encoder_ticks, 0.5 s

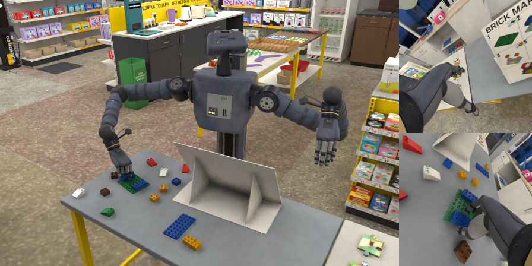R joints 47 80 -62 104 110 -51 -54, 450 -341 25, 1 1 -100, 44 90 2, 18, tips 17 23 124, 18 67 125, 7 45 62, -10 43 56, -22 42 51. L joints -3 67 48 119 78 -103 12, 382 477 260, 0 0 -100, -100 0 0, 96, tips 15 12 123, 21 -106 124, 4 -106 125, -13 -107 122, -28 -104 102. Torso joints 594. Base. Camera 1548 464 907, -83 -33 -45, -36 93 -2
2578,2959,1344,3236,3298,1472,1429,18,17,23,124,18,67,125,7,45,62,-10,43,56,-22,42,51,2017,2815,2594,3404,2931,871,2184,96,15,12,123,21,-106,124,4,-106,125,-13,-107,122,-28,-104,102,594,0,0,2048

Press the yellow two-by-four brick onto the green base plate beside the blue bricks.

2591,2970,1355,3251,3296,1456,1453,32,15,14,124,16,78,125,6,44,70,-10,42,60,-22,40,56,2017,2813,2595,3405,2930,871,2183,96,15,12,123,21,-106,124,4,-106,125,-13,-107,122,-28,-104,102,594,0,0,2048
